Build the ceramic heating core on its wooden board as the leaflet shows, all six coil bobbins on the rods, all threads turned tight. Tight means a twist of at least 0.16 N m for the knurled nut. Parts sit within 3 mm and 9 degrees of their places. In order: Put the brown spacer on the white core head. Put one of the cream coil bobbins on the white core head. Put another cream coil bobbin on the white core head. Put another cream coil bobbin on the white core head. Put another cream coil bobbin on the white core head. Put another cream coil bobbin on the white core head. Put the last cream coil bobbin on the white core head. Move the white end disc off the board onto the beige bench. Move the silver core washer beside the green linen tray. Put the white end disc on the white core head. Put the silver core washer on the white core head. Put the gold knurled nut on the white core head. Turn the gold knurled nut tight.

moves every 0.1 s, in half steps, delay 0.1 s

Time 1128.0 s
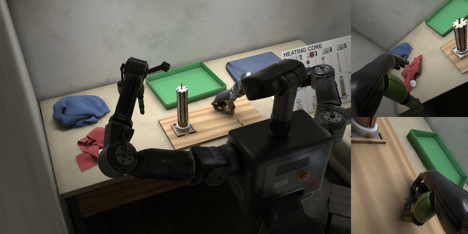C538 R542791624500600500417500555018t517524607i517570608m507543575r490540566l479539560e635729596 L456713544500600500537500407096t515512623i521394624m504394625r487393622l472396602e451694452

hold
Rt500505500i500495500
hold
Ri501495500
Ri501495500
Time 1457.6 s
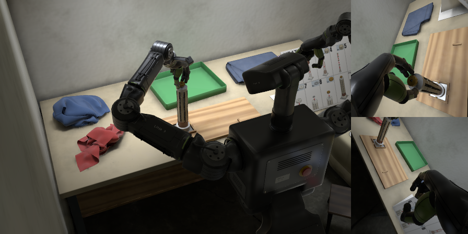C538 R617712592500600500417500556019t517523607i517570608m507543574r490540566l478539559e688713557 L495730598499600500468500405034t515478624i524429625m506429625r490459563l478460556e450699511

L501500498500396500500r500500502
L500498500500392500500l500500501e545444533
L500498500500390500500r500501501l500500501
L500498497500392500500
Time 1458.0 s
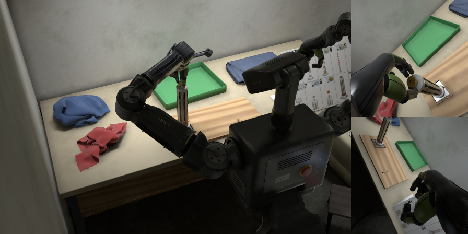C538 R617712592500600500417500556019t517523607i517570608m507543574r490540566l478539559e688713557 L495731598500600500535500406034t515478624i524429625m506429625r490459565l478460558e456691514

L500498497500390500500e574464562
L500498497500390500500e585460560
L501500496497392500500l501501501e602448550
L501498496497390500500e609454548
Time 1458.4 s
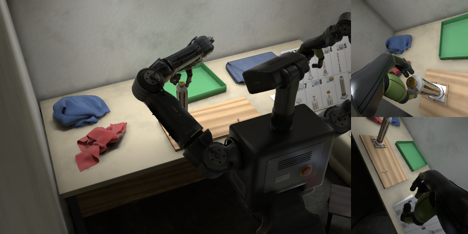C538 R617712592500600500417500556019t517523607i517570608m507543574r490540566l478539559e688713557 L495731598500600501592500460034t515478624i524429625m506429625r490460566l478460558e471682526

L501494496500392500500
L500496497500396500500e573518553
L498502496498414499500e569514541
L500500497500440500500
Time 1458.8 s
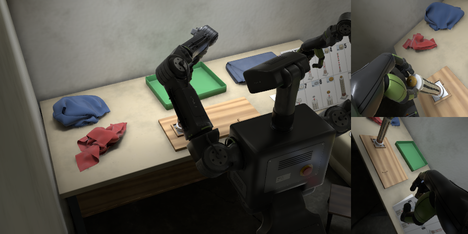C538 R617712592500600500417500556019t517523607i517570608m507543574r490540566l478539559e688713557 L495730598500600500592500539034t515478624i524429625m506429625r490460566l479461559e490679537

L501496496500468500500
hold
hold
hold
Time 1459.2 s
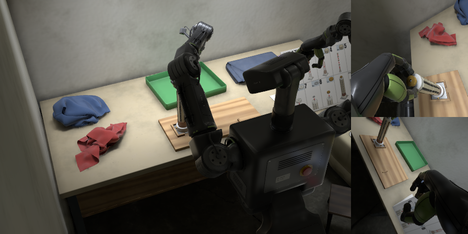C538 R617712592500600500417500556019t517523607i517570608m507543574r490540566l478539559e688713557 L495730598500600500577500564034t515478624i524429625m506429625r490460566l479461559e498679540

Lt500495500i500504500m500504500
hold
Lt500495500i500504500m500504500
L498498496500506500500t500496500i500504500m500504500e505492496
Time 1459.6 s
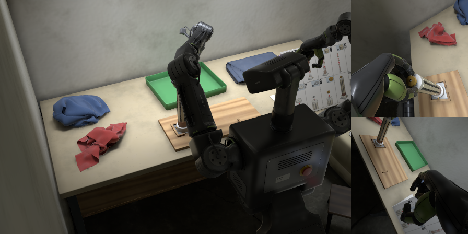C538 R617712592500600500417500556019t517523607i517570608m507543574r490540566l478539559e688713557 L495730598500600500577500564025t515473624i524433625m506433625r490460566l479461559e498679540

L497498498500524500500t500493498i499503499m500503499
L498498499502544501500t500498500i500502500m500503500
L500498497502572501500t500491498i499503499m500504499r500499499l500500499
L498498496500596500500t501483495i499508498m500508497r500500497l500500497
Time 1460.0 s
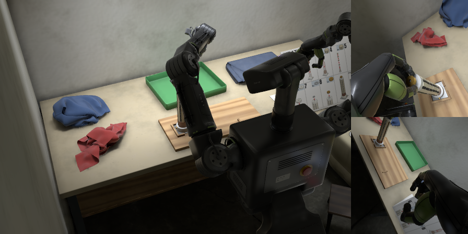C538 R617712592500600500417500556019t517523607i517570608m507543574r490540566l478539559e688713557 L495731598499600500594501535021t516471624i524436625m506435625r490460566l479461559e494674535

L498498496500606500500t501476492i499510497m500510496l501500497e427478441
L497496498501608498500t500480493i499509497m500509496r500500497
L496496499501608498500t500481494r500500497l501499498
L497496500500608500500t499484495i499507498m500508497l501500498
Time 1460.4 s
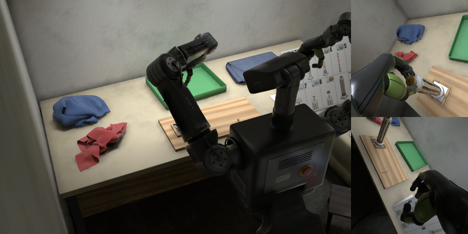C538 R617712592500600500417500556019t517523607i517570608m507543574r490540566l478539559e688713557 L495731598500600500594500466018t517469624i524437625m506436625r490460562l479461556e482671525

L498496499500606500500t499485496i499506499m500507498r500500497l500500498e419526438
L497496498501606498500t499487496i499505499m500506498r500500497l500500498
L497496498501604498500t499488496l500500498e427550451
L496496499501600498500t498492498i499503499m500504499r500499498l500499498
